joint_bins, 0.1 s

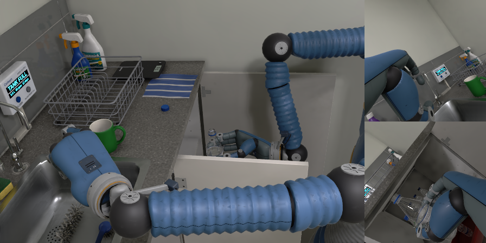R joints 99 -12 25 110 21 105 73, 689 -13 727, 85 53 -4, 53 -85 -2, 56, tips 26 32 198, 37 114 199, 7 114 199, -22 115 193. L joints 111 49 64 38 7 -53 -81, 940 527 1115, 57 -47 -67, -52 42 -74, 32, tips 28 -33 187, 30 -112 180, 10 -70 120, -18 -64 107. Torso joints 69. Camera 489 1186 1719, 21 -80 -56, -98 -19 -10

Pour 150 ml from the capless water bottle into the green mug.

141 132 133 138 125 120 127 68 128 128 128 128 128 128 128 128 128 128 128 128 128 128 128 128 128 128 128 50 128 126 125 128 128 128 128 128 128 128 128 128 128
